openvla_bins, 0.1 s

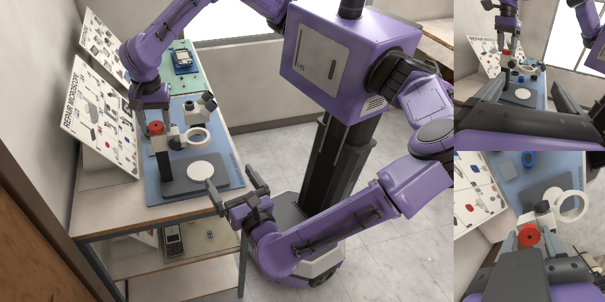R -194 -68 823, 0 72 70, 100 -5 5, 54. L 6 64 708, -42 -63 65, 91 -30 30, 94. Base. Camera 1607, 0 -72 -70

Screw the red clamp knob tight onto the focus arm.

128 128 128 128 96 97 147 128 128 128 128 128 128 255 128 128 128
